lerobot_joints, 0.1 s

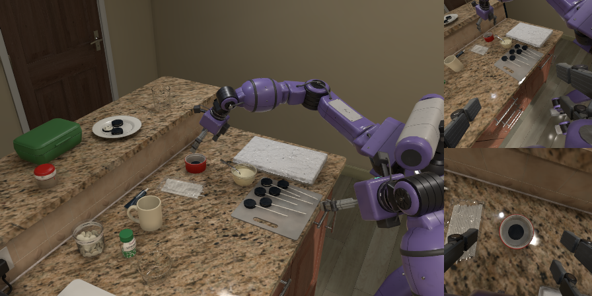R joints 86 105 -55 80 -95 70 45, 626 -635 125, 36 -30 -88, -65 -76 -1, 128. L joints 89 68 1 122 -55 90 -1, 411 64 330, 1 -77 -64, -100 -3 3, 128. Torso joints 375. Camera 890 701 918, -22 -83 -51, -97 26 -1
{"right_j1.pos": 86.4, "right_j2.pos": 105.5, "right_j3.pos": -55.1, "right_j4.pos": 80.5, "right_j5.pos": -95.3, "right_j6.pos": 70.5, "right_j7.pos": 44.9, "right_grip.pos": 100, "left_j1.pos": 89.1, "left_j2.pos": 68.3, "left_j3.pos": 0.8, "left_j4.pos": 122.4, "left_j5.pos": -55.2, "left_j6.pos": 89.7, "left_j7.pos": -1.4, "left_grip.pos": 100, "t1.pos": 375.2}

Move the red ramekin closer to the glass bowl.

{"right_j1.pos": 86.2, "right_j2.pos": 105.1, "right_j3.pos": -55.2, "right_j4.pos": 79.9, "right_j5.pos": -95.4, "right_j6.pos": 70.2, "right_j7.pos": 44.6, "right_grip.pos": 92, "left_j1.pos": 89.1, "left_j2.pos": 68.2, "left_j3.pos": 0.8, "left_j4.pos": 122.4, "left_j5.pos": -55.2, "left_j6.pos": 89.7, "left_j7.pos": -1.4, "left_grip.pos": 100, "t1.pos": 375.2}
